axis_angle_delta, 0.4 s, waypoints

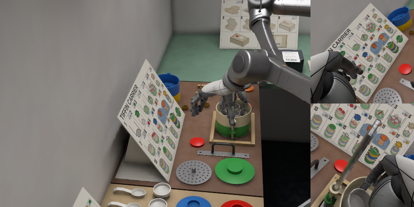R 561 35 101, -1 9 -100, 100 1 -1, 34, tips 13 14 134, 16 79 136, 7 48 68, -11 47 60. L 607 297 262, 0 0 -100, -91 42 0, 104, tips 9 10 133, 25 -112 135, 6 -113 135, -11 -113 131. Base. Camera 539 1319 950, 21 -82 -53, -98 -20 -7

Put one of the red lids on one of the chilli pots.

right position: 2.5 -1.9 4.5; rotation: -0.09 -0.17 0.98 3.0; gripper: 5.1; thumb: -0.1 -1.0 0.0; index: 0.0 1.6 0.0; middle: 0.0 -0.2 1.0; ring: 0.0 -0.3 0.9
left position: 0.0 0.0 0.0
base: 0.0 0.0 0.0
